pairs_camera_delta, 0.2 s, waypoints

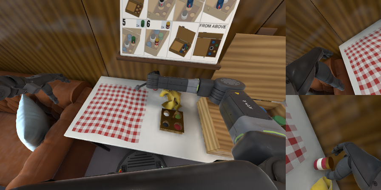R 91 -94 713, 39 32 86, -24 -87 43, 63, tips 15 7 124, 24 86 126, 6 86 126, -10 40 66, -21 39 59. L -395 -21 473, 1 46 89, -8 88 -46, 96, tips 15 12 123, 21 -106 124, 4 -106 125, -13 -107 122, -28 -104 102. Base. Camera 587, 0 -61 -79

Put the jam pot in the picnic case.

R: position x=+6 y=+5 z=+14 grip=+1 thumb thumb_x=+0 thumb_y=+0 thumb_z=+0 index index_x=+0 index_y=+0 index_z=+0 middle middle_x=+0 middle_y=+0 middle_z=+0 ring ring_x=+0 ring_y=+0 ring_z=+0 little little_x=+0 little_y=+0 little_z=+0 | L: position x=+0 y=+0 z=+0
